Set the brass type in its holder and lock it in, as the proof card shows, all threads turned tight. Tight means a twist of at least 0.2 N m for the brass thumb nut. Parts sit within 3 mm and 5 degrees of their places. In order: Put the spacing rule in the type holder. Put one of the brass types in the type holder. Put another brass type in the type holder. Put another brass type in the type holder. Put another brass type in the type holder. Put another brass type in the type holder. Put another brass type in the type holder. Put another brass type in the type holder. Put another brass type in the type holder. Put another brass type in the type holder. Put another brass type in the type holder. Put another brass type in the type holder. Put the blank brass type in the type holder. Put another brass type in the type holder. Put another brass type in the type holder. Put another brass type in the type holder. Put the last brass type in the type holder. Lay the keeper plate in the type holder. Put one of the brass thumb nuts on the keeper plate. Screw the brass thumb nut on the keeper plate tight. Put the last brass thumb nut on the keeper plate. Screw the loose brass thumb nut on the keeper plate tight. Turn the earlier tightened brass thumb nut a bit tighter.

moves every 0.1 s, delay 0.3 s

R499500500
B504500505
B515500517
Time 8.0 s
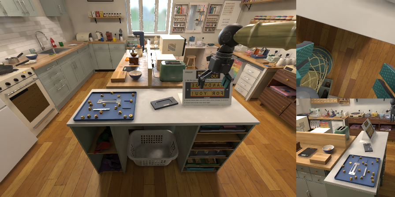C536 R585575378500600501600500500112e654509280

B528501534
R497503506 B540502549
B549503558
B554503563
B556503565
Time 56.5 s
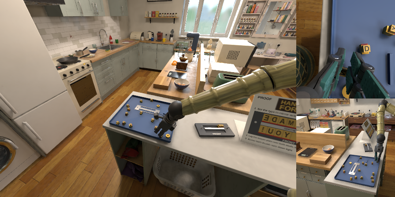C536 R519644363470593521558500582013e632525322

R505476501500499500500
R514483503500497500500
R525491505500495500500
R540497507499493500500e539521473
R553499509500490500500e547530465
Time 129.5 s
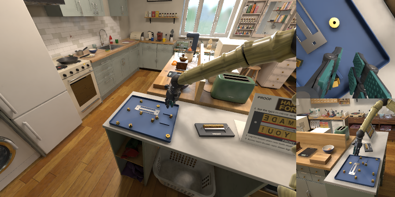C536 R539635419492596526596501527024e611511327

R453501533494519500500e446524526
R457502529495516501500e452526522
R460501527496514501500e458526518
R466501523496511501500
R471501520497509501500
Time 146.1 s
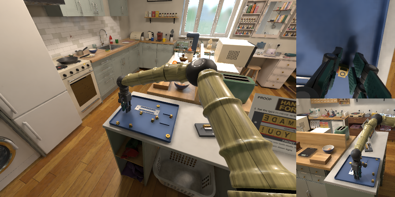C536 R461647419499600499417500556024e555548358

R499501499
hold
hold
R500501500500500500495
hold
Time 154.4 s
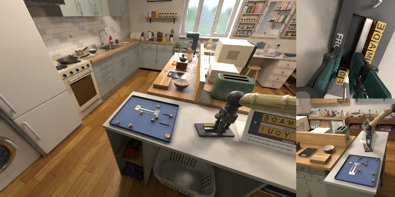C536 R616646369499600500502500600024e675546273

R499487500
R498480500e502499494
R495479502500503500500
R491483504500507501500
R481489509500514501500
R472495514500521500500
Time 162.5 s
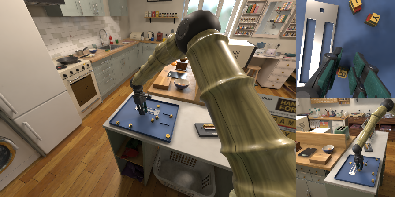C536 R492646411517598491452500412024e536513341

hold
hold
R499500500500500500495
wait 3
R500497499
R500494499
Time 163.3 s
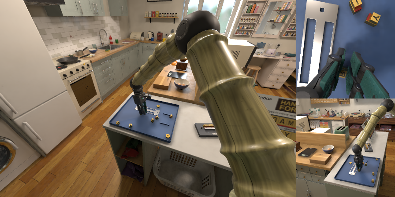C536 R492646411517598491452500413014e536513341

R500485500
R500478500
R501474500e507487493
R504476499500497500500
R512485498500491501500
R522493495500485501500
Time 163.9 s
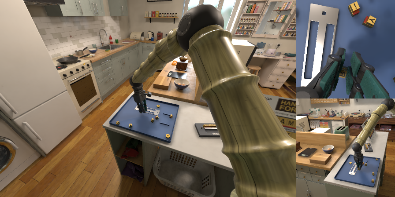C536 R492641410517598491452500412014e536509339

R532498493500476502500e536488496
R541499492500469503500e549489495
R546500492500465503500e555490494
R547500491499463503500e559493492
R546500490499462503500e562497492
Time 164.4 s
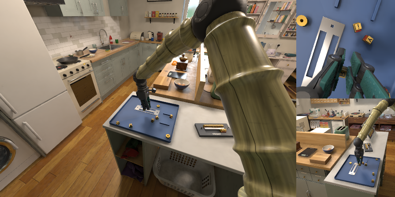C536 R501634409517599496473500404014e548503336

R545500490499462502500e563501490
R545499490499462502500e563504488
R543500490498462501500e562508487
R542500489498462501500e561510485
R541500488499462501500e560512483
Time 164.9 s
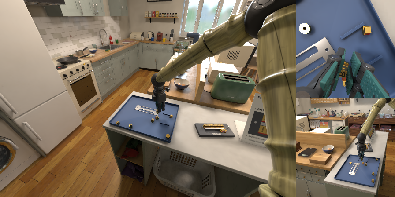C536 R526634404511599505541500409014e580500331

R540499487499462500500e559514480
R540499486499462500500e557517478
R540500485500461500500e556519475
R539500485500461500500e554519472
R539499483500462500500e553521469
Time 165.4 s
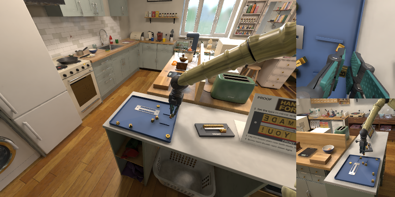C536 R549634398504600509591500459014e612505322

R539499482500462500500e552524466
R540499481501461500500e551526463
R540500480501462501500e548528461
R541499479501462501500e546530458
R540499479501463501500e542533458
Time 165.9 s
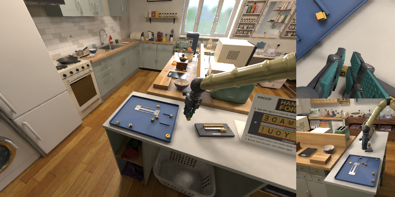C536 R571634389497599510595500530014e643517306

R537499480501466501500e536532461
R533499482501470502500
R529500485500473502500
R526499487500477501500
R522499489500481501500
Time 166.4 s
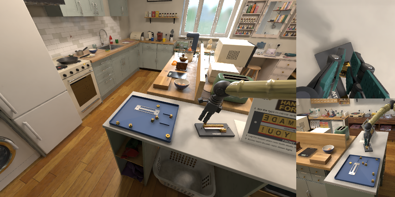C536 R593634378488599508555500584014e666534283

R518499490500484501500
R515501492500487501500
R512503494500490500500
R509508495500492500500
R506512497500494500500
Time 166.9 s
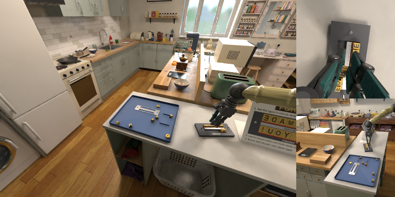C536 R607634371482598503517500599014e676546270

R504511498500496500500e502509500
R502507499500498500500
R501502499
hold
hold
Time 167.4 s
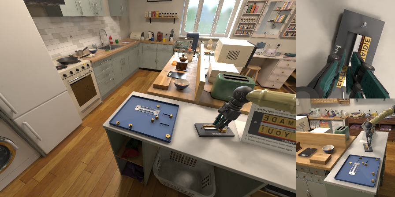C536 R611638368481598500502500600014e678551267

hold
hold
hold
hold
R498499500
hold
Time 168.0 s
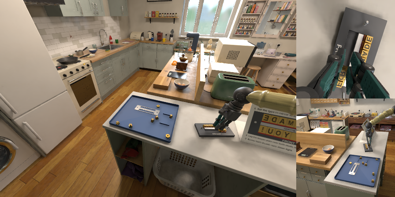C536 R612639368481598500502500600014e679552266

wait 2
R499500499
R499502499501500500500
R499503499502500500500
R499504499
R500504500
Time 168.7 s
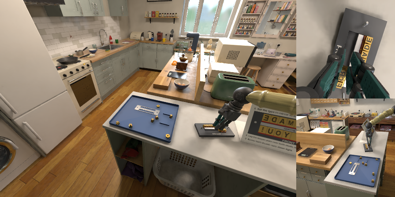C536 R612639368481598501502500600014e679551266

R500505501
R501504501
R501503502
R501502502
R500501501
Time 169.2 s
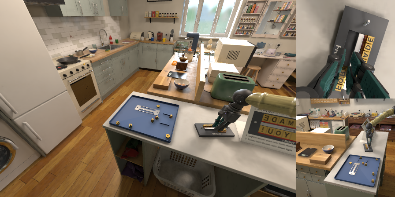C536 R612642368481598502502498600014e679552266

R500502501
R501503501
R501504500
R500504500
R500504500
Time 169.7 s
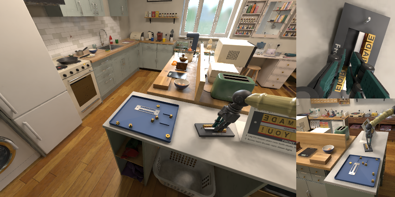C536 R612643369481598502502499600014e679552267

R499503500
hold
hold
hold
R500500500500500500500
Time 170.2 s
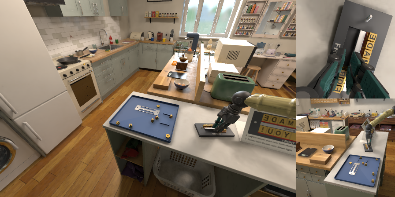C536 R613645369482598502502498600014e679553268

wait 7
R499500500500500500510
hold
hold
hold
hold
R499498500499500500500
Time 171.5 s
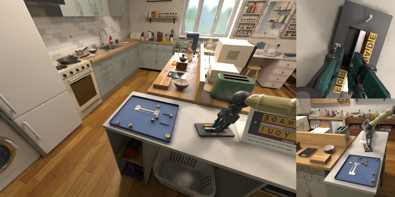C536 R613645369481598502502498600023e679552267

R499496500
R499488500499500500500
R499481500
R495479502500501501500
R488482505500503501500
R477489511500506501500
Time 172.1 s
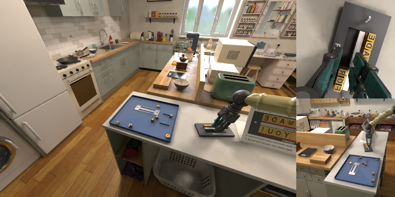C536 R612643369481598501502500600024e678552267

R466494518500509502500
R455498524500512503500e480477536
R447499527501515504500e476479541
R443499528501516504500e471478544
R442499529502517504500e468478544
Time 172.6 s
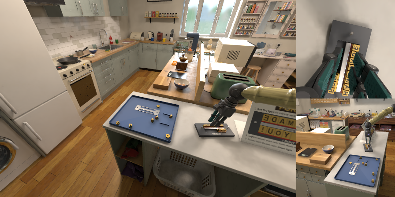C536 R603635374479598502511500599024e674544274

R444499528502516504500e467480541
R447499527502515504500e467482537
R452499524503514504500e468485533
R458499521503512504500
R464498518502510503500
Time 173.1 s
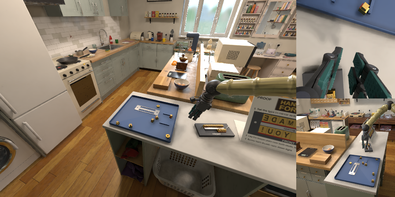C536 R574635389475596510539500592024e658532297

R469499515502509502500
R474499513502508502500
R478500511502507502500e483495513
R482501509501505502500e486497511
R486503507501504501500e487497510
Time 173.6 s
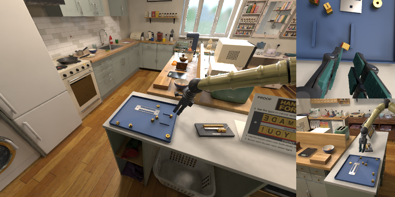C536 R553634400473595519557500582024e641524313

R489506506501503501500e488498509
R491509504501502501500e490500508
R495508502e494501506
R498505501500501500500e496500504
R499502500e498500502
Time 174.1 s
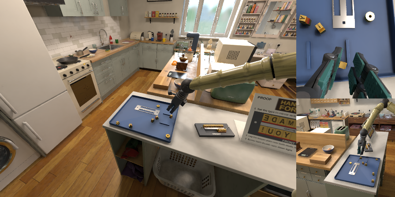C536 R543636405473593523565500576024e633521319

Re500501500
hold
hold
R500501501501501500500
R500503501
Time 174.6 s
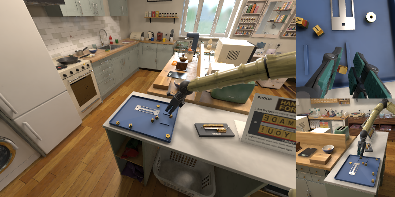C536 R542638405473593523566500575024e631521321

R500507500500502500500
R500511501
R500513501500501500500
R500513500
R499508500
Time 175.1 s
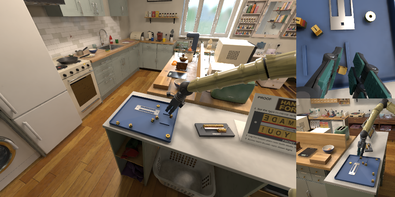C536 R542640406473593524567500574024e630521322

R499504500
hold
hold
R500500499500500500485
hold
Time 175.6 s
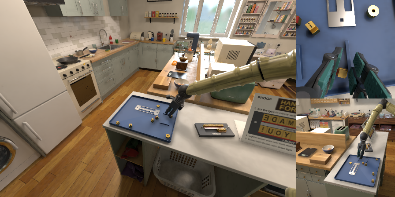C536 R542645406473593525568500574024e628522324

hold
hold
hold
hold
hold
R499500500500500500495
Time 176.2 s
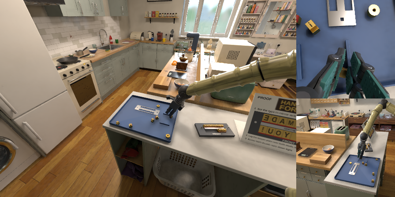C536 R542645406473593525568500573014e628522324

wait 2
R500498500
R500494500
R500486500e504496495
R499478500e505494492
R500474499e506492490
R503476497500499499500e509494488
R510483494500497500500
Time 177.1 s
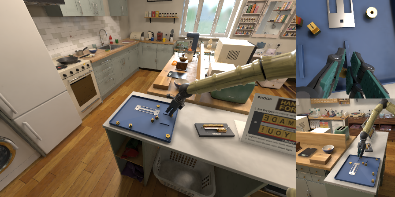C536 R542642406473593525568500573014e629522323

R520491488500494500500
R533496481500489500500
R544498475500486500500e549524465
R552499470499483500500e555532457
R556500468499482500500e553534452
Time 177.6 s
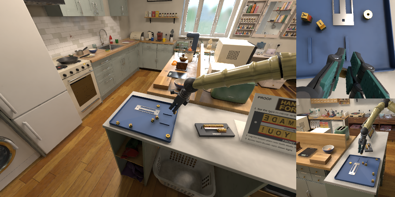C536 R549632402472593523563499578014e636520315

R555500468499482500500e547534451
R553500469499482500500e541533452
R548500472499484500500e532530457
R544500475499486499500e526527461
R537500479500488499500
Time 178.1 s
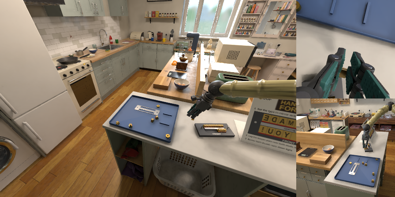C536 R577632386466593514536499593014e663536291

R532499482500489499500
R527500484499491499500
R523500487499493499500
R518502490499494499500
R515504492500495500500
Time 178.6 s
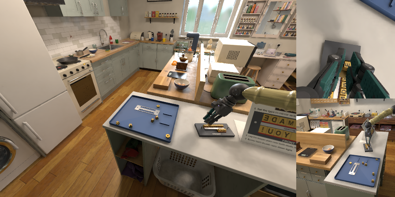C536 R598632373464593506513499599014e677551271

R511509494500496500500
R508513495500497500500
R505511497500498499500
R502505498
R500501499
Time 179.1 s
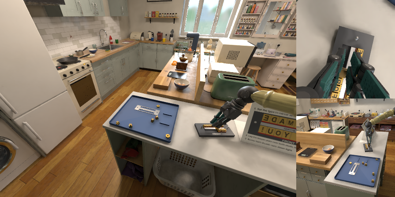C536 R607636369464593502503499600014e681557263

hold
hold
R500500500
R499501499
R499503499
R500504500
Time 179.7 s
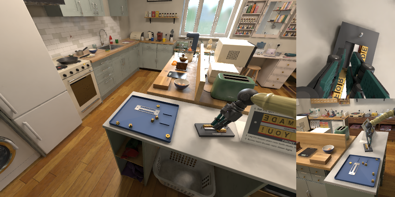C536 R608638368464593501502499600014e681559262

R500505501
R500504501
R501504501
R501503501
R501502502
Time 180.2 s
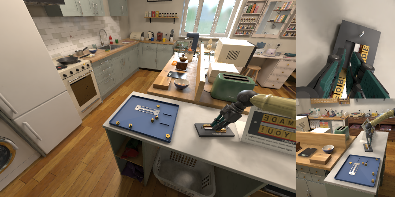C536 R608641368464593501502499600014e681559263

R500502501
R500502500
R501503500500500500500
R501504500
R500504499
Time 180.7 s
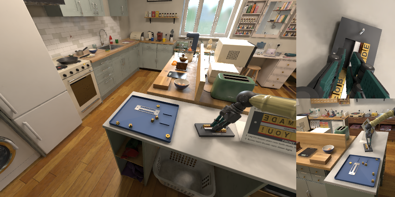C536 R609642369464593501502499600014e681559264

R500503499
R499502499
R499501500
R499501500
hold
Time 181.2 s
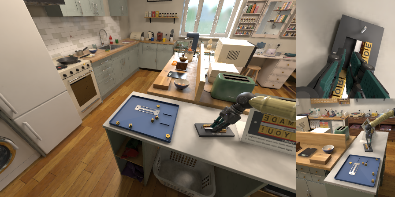C536 R610644369464593501502499600014e681559264

hold
R500500500
hold
hold
hold
R499500500500500500510
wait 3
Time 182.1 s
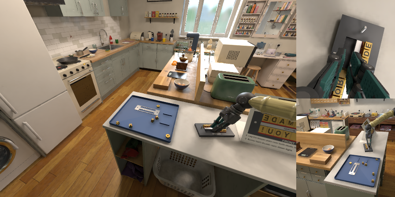C536 R610644369464593501502500600014e681559264

R499498500
R499497500
R500493500
R500486499
R498480500500498500500
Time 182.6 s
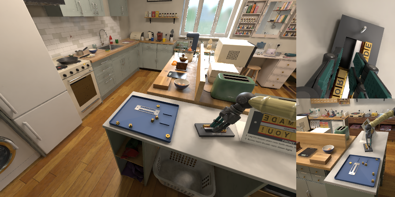C536 R609644369464593501502500600024e681559264

R493480501500496500500
R486484502500492500500
R476490503500485500500
R466496505499477500500
R456499507499471500500
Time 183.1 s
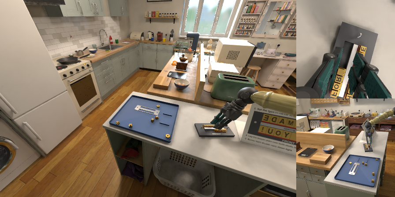C536 R608636369464593500498499600024e681557264

R449499508500466500500e470477556
R447499507500464500500e466483558
R447500508500464501500
R447500509500464501500
R448500510500464501500
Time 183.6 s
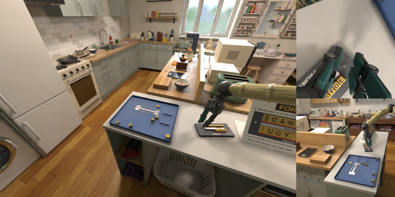C536 R587634372469593482449500586024e670544285

R448499510501463501500
R449499510501464501500e452495548
R450500511500464500500e451498545
R451501512500464500500e449499542
R451500513500465500500e448500538
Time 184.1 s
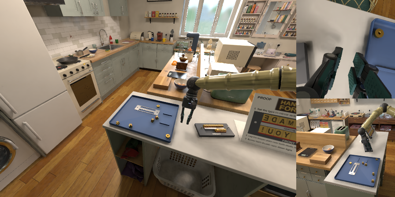C536 R558634378488593466406500534024e646537315

R454499512500468501500
R459500511501471501500
R465500510501474500500
R470500509500478500500
R473500508500481501500
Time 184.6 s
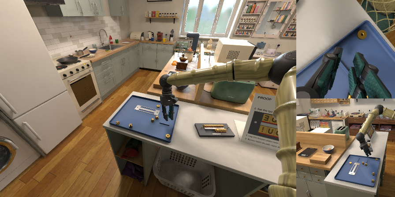C536 R533634384511593465404500470024e619536337

R477500507501484501500e478505511
R482500505501487500500
R486502504500490500500
R487504504500492500500
R490508503500493500500
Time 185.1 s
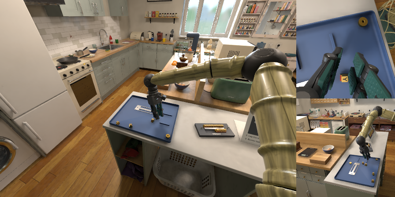C536 R518634389522593472422500437024e601537346

R493509502501495500500
R496507501501497500500
R498504500
R499502500
hold
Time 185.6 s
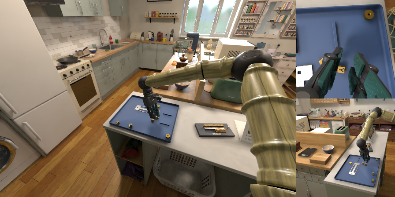C536 R513638391526593475431500428024e594539349

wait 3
R500501500
R501503500500501500500
R501507500500502500500
R501511500500502500500
R500513500
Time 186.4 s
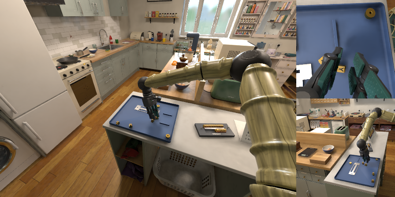C536 R512639391526593476431500427024e593539350

R500512500
R500509500
hold
R500501499
R500500499500500500485
